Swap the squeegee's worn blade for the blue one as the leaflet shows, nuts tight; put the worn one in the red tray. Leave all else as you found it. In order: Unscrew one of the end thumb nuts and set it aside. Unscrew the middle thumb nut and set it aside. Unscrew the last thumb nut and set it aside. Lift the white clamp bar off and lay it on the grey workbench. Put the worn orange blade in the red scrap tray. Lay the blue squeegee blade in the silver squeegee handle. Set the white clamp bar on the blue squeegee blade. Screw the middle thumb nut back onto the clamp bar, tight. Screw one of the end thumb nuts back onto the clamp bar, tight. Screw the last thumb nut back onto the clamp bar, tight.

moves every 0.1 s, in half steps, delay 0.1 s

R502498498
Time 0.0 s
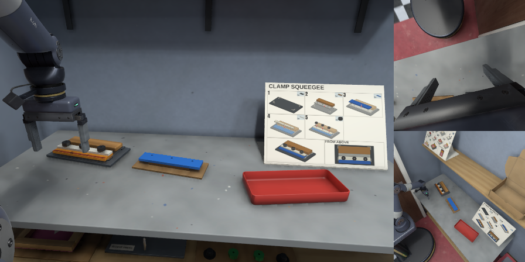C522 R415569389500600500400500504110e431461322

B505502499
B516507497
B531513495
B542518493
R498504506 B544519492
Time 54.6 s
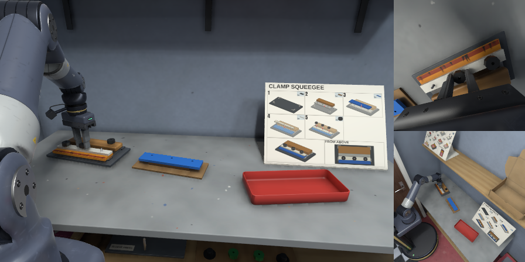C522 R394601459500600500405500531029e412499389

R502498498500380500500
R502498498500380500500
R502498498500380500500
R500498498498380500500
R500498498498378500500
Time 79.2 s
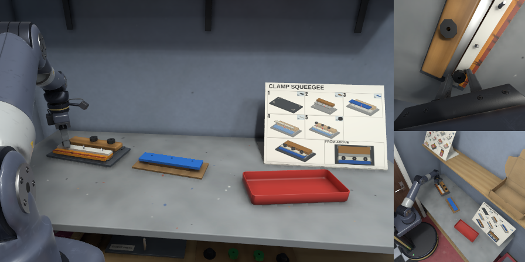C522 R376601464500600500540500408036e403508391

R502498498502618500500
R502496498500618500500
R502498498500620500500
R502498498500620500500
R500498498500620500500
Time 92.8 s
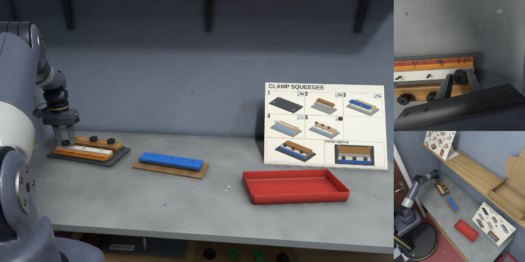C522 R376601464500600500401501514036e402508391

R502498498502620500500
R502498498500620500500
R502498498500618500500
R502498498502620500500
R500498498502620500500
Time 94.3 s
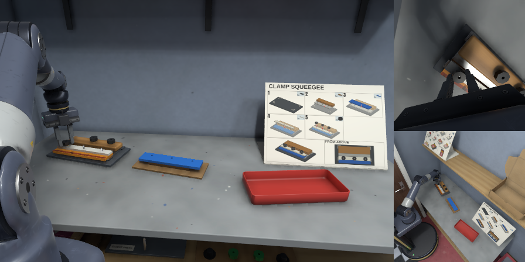C522 R376601464500600500574500567029e402508391

R502496498500386500500
R502496498498382500500
R502496498498380500500
R502496498498380500500
R502496498498380500500
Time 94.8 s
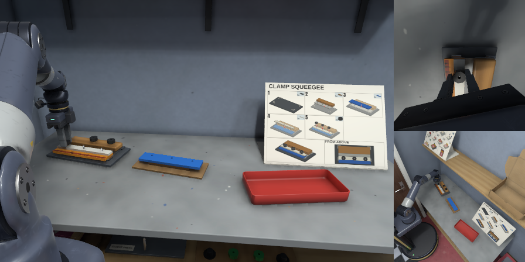C522 R376601464500600500486500599029e402508391

R502496498498382500500
R502496498498382500500
R502496498498380500500
R502496498498380500500
R502496498500380500500
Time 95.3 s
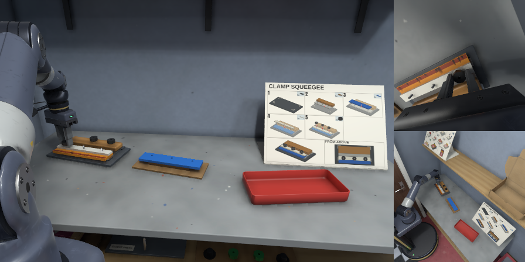C522 R376601464500600500405500532029e402508391

R502496498500378500500
R502496498500380500500
R502496498500382500500
R502496498500382500500
R502496498500380500500
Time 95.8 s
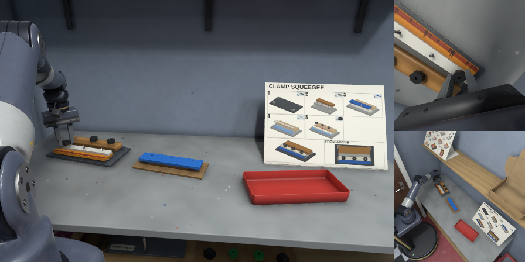C522 R376601464500600500430500429029e403508391

R502498498500380500500
R502498498500380500500
R502498498500380500500
R502496498500382500500
R502496498500380498500
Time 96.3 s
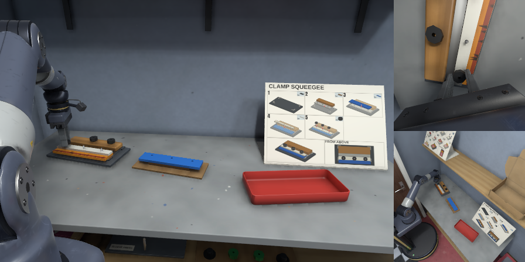C522 R376601464499600501534501406029e403507391

R502498498500380498500
R502498498498380500500
R502498498498408500500
R502498498500442500500
R502498498500470500500
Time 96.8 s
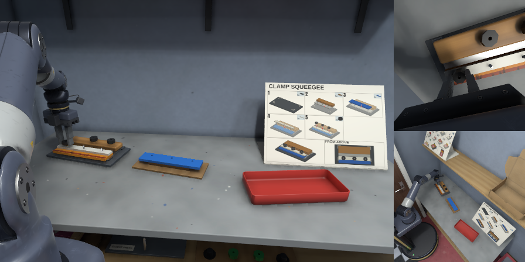C522 R376601464500600500598500481029e403508391

hold
hold
R502498498500500500510
R502498498500500500507
R502498498500504500500
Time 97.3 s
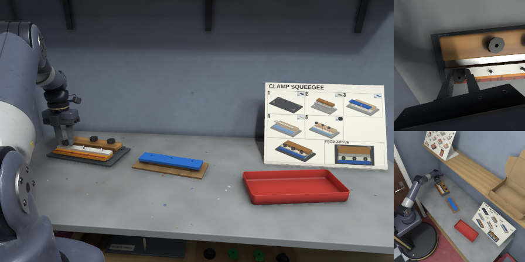C522 R376601464500600500600500494034e403508391

R502496498502540500500
R502496496502588500500
R500498496500612500500
R500498498500620500500
R502498500500620500500
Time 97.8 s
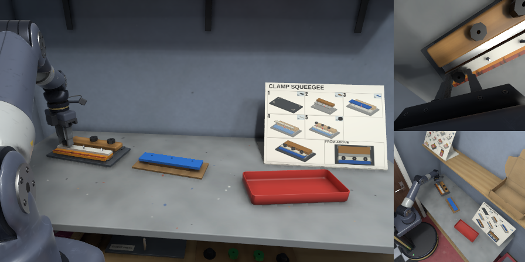C522 R376600464500600500583500444036e403507391

R502498498500618500500
R502498498500620500500
R502498498500622500500
R502498498500618500500
R502498498500620500500
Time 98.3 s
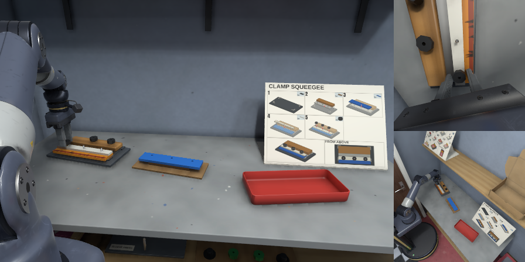C522 R376600464500600500486500401036e403508391

R502498498500620500500
R502498498500618500500
R500498498500620500500
R500498498502620500500
R502498498502620500500
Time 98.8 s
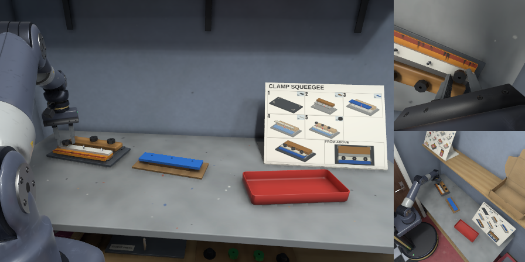C522 R376600464500600500405500469036e403508391

R502498496500620500500
R502498498500620500500
R502498498500622500500
R502498498500622500500
R502498498502618500500
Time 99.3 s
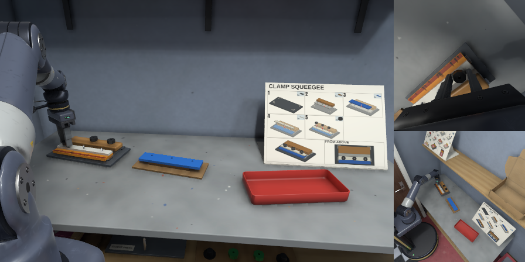C522 R376600464500600500431500573036e402508391

R500498498502620500500
R500496498500620500500
R502498498500618500500
R502498498502618500500
R502498498502594500500
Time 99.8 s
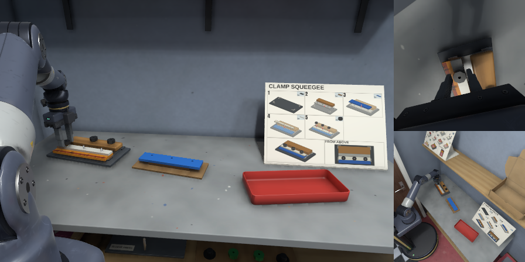C522 R376600464500600499534501594036e403508391

R500498498500558500488
R502498498500528500500
hold
hold
hold
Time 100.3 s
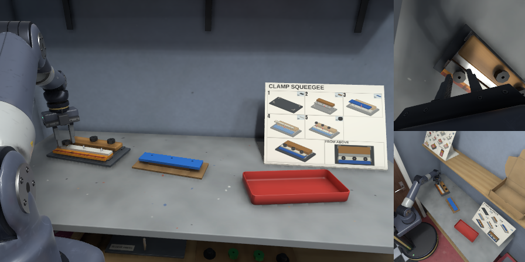C522 R376600464500600500575500566036e403508391

hold
R500498498500496500500
R500498498500460500500
R500498498500412500500
R500498498500386500500
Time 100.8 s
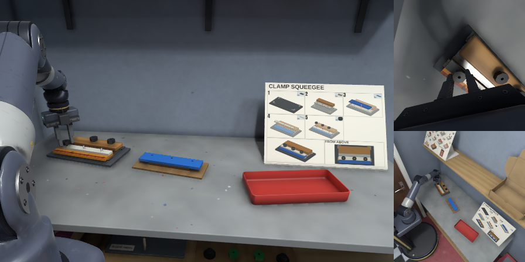C522 R376600464500600500567500575029e403508391

R500498498500382500500
R500498498498380500500
R500498498498378500500
R502498498498380500500
R502498496498380500500
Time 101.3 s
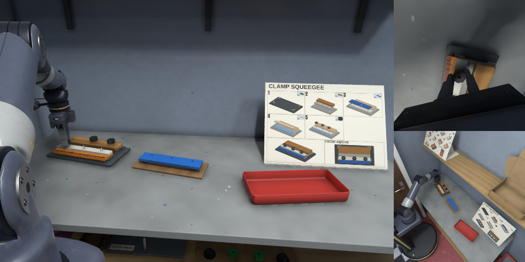C522 R376600464500600500465500594029e402508391

R502498496498380500500
R502498496498380500500
R502498496498380500500
R502498496498382500500
R502498498498380500500
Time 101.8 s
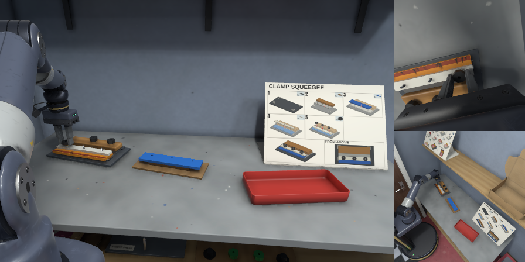C522 R376600464500600501400500510029e403507391

R502498498498380498500
R502498498500382498500
R502498498500378500500
R502498498500380500500
R504498498500380500500
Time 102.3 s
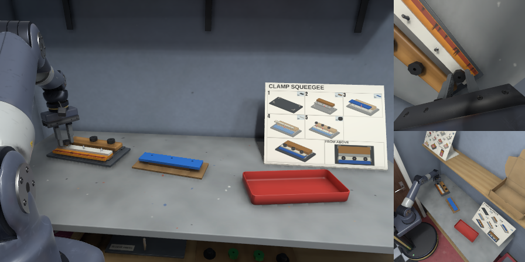C522 R375600464500600500448500415029e402508391

R502498498500380500500
R502498498500380500500
R502498498500380500500
R502498498500382500500
R502496498500378500500
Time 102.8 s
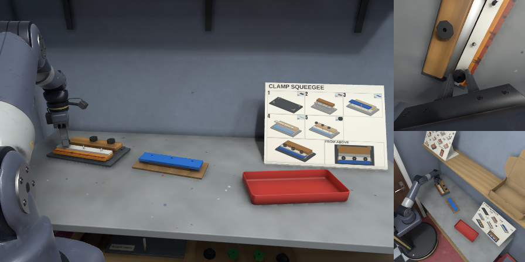C522 R375600464500600500553500415029e403508391

R502494500500382500500
R502494500500408500500
R502494498502444502500
R502494498502472502500
R502496498500490500500
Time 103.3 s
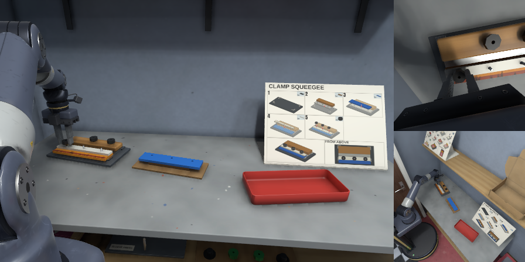C522 R376600464500600500599500490029e403507391

hold
hold
R502484500502508500500
R504472502502520500500
R506476508502548500500
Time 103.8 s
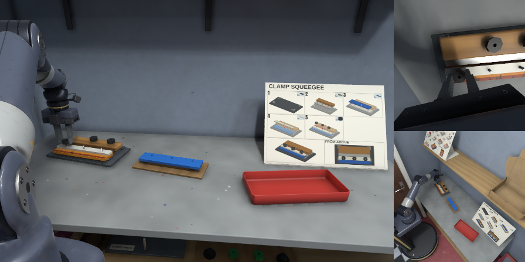C522 R376599464500600500600500492029e403507391

R505492512500576500500
R505498516500594500500
R507498518500600500500
R507498518502604500500
R507500518502604500500
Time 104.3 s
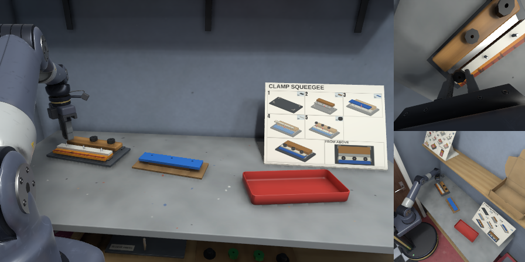C522 R377596468500600500571500430029e403510393

R507498518500606500500
R507498518500604500500
R507498518500606500500
R507498518502604500500
R507498518502602500500
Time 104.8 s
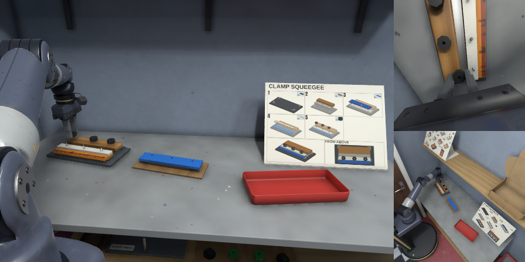C522 R378596474501600500481500402029e404517396

R507498518500602500500
R505504514500590500500
R504510510502572500500
R504516504502540500500
R504518502500514500500
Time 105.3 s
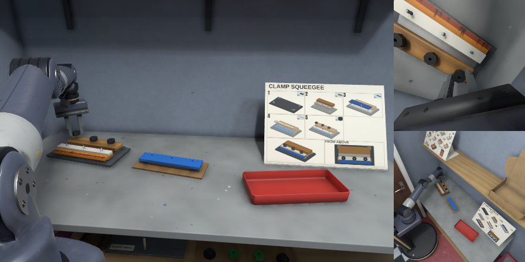C522 R379597479501600500414501450029e404527399

R502516498
R500510498500500500512
hold
hold
hold
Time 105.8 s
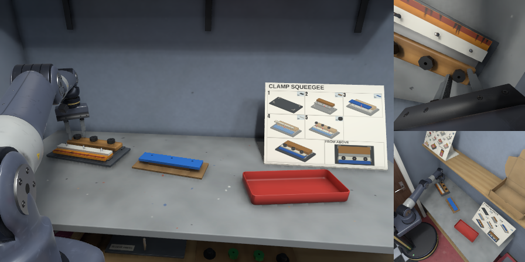C522 R379601479501600500411501455041e404530399

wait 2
R502478496500500502500
R504462494500496502493
R517468479502476502500
R530488459500454502500
R536494450500444502500
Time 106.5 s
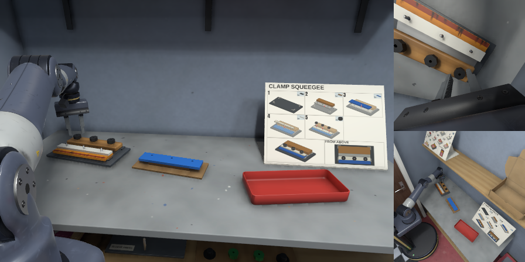C522 R380596478500600500414500448034e405522398

R543500442500432500500
R549504430500418500500
R545504436500426500500
R532502453498448500500
R517500473498470500500
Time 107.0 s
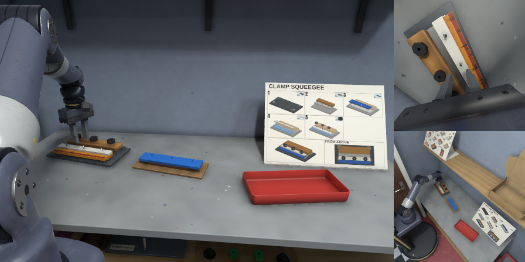C522 R392596462499600500461500408034e411499389

hold
hold
R502512498500498498500
R502524498
R502528498
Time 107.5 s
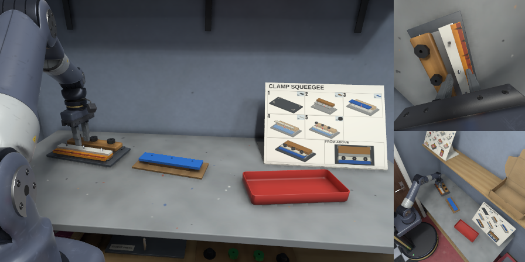C522 R394598459500600500475500403034e412497388

R502524498
R502518498
R502510498500500498488
R500504498
R500500498502500500500
